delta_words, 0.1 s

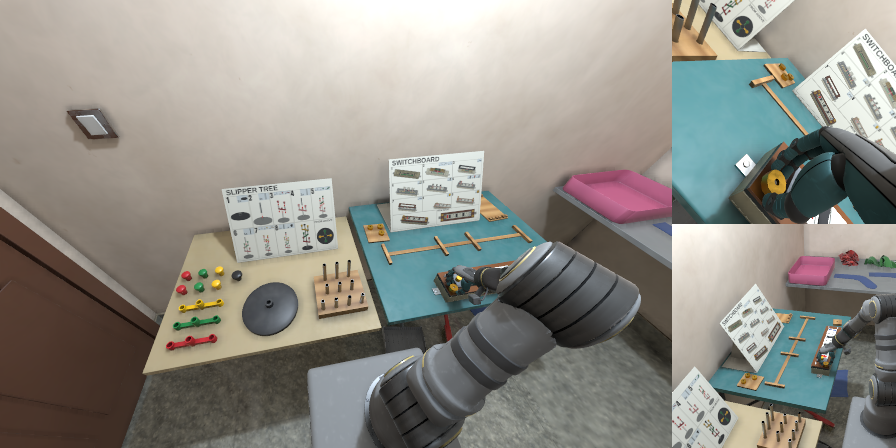R 372 630 370, 0 100 -1, -24 1 97, 22, tips 10 22 104, 20 56 105, 6 58 106. Base. Head -10 44. Camera 695, 0 69 72, 100 0 0

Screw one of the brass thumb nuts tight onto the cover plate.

R right 0 tipaway 0 open 5t500498500i499502499m500502499 B500500500
